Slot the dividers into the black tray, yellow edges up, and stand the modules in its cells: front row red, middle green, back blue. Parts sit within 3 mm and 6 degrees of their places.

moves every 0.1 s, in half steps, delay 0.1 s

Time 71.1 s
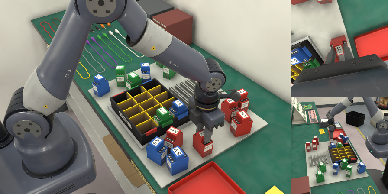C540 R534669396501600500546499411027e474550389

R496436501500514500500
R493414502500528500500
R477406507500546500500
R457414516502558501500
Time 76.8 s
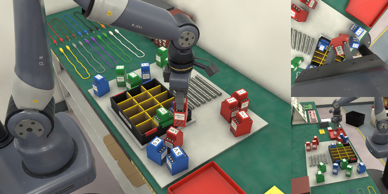C540 R515641405501600500471500404027e446535388

R406506533500562500500
R420512527499562502500
R441516521501560503500
R465516512502548501500
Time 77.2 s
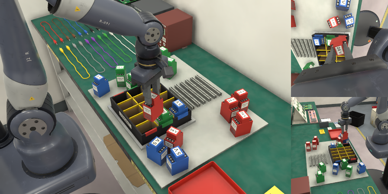C540 R493642413501600500427501432027e431532387

R484512505502532501500
R496506501502516501500
R500502500500506500500
hold
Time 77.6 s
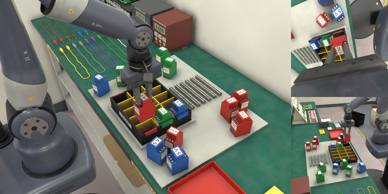C540 R490645414501600501414501448027e431532387

hold
hold
R501510498
R503526499497500501500
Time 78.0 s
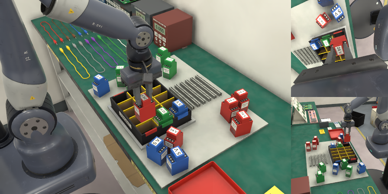C540 R490646414501600501414501448027e432532387

R503544499
R500558500
R498568499
R500566500
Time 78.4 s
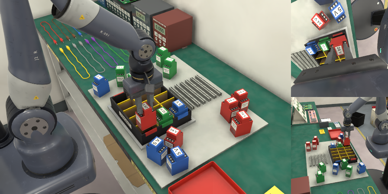C540 R490658414500600500414500448027e442534392

R501552498
R499538497
R498524499
R500514500501500498516
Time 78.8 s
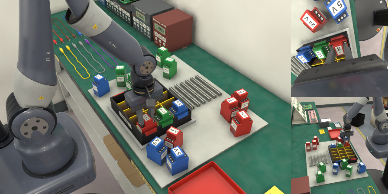C540 R490668414500600500414500448027e450537396

hold
hold
hold
hold
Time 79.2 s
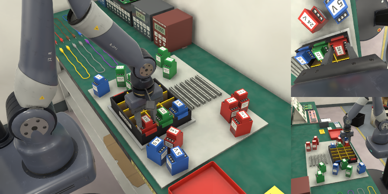C540 R491669414501600500414501448043e450538396

hold
R500488500
R501472498
R501458498
R502454492
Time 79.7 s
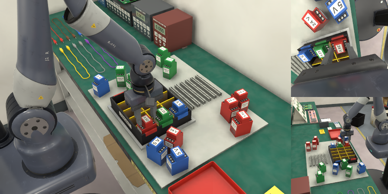C540 R491663414501600500414501448043e446536394

R517468472500502500500
R533486448499506502500
R549496425501508503500
R560500412502508501500
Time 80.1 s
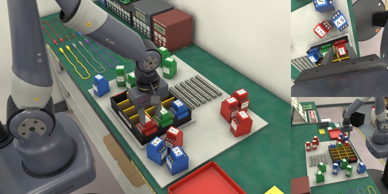C540 R496659406500600500413500451043e444535390

R563502407500508500500
R560502412498508499500
R548504427499508497500
R534506446499506497500
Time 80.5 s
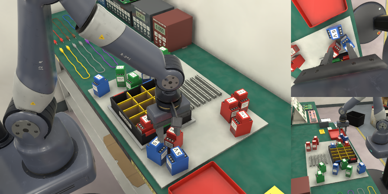C540 R510659385500600501410501457043e454538383

R521508467498504499500
R510508482
R502504494
R501502498
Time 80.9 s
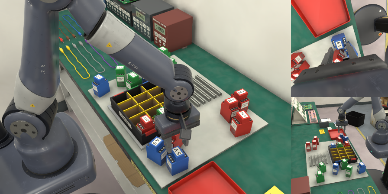C540 R513661380500600501409501459043e457539381

hold
hold
hold
R500508500500502500500
R500518500
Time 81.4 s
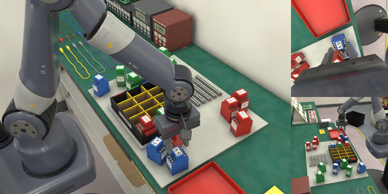C540 R513661380501600500409501459043e457539381

R498528499
R498532499
R498528499
R500518500
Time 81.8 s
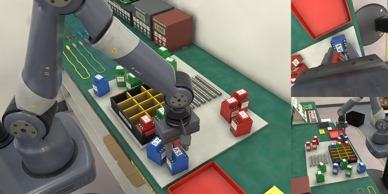C540 R513668380500600500409500460043e462542381

hold
hold
R498498499503500499460
R498500499502500501460
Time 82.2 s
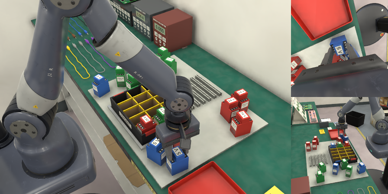C540 R513669380501600501409501459043e463542381

R500500500500500500460
R500498500500500500467
hold
hold
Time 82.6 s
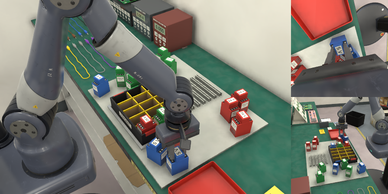C540 R513669380500600501409501460027e463542381

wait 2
R500486500
R500468500
R498440499
R497418501
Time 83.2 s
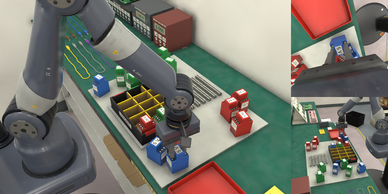C540 R513664380500600501409501460027e458539381

R499410510500498500500
R500414525500496500500
R498438558500496500500
R498464592500494500500
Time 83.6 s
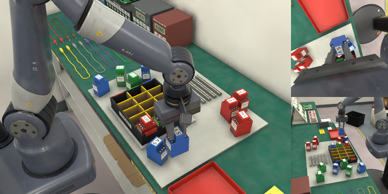C540 R513646384501600501409501458027e446535383

R498484613500494500500
R497494615500494500500
R497500615500494500500
R499500615502494501500
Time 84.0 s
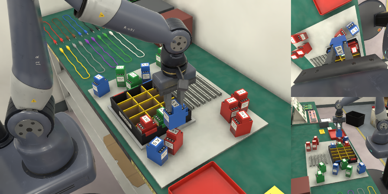C540 R512642409501600500411501454027e446535391

R497500615502494501500
R497502608502494501500
R497504587503494499500
R499506563
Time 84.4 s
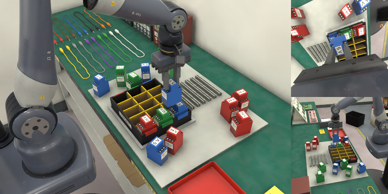C540 R512643433500600500414500450027e450538400

R499508537502498501500
R500508519
hold
R500500500
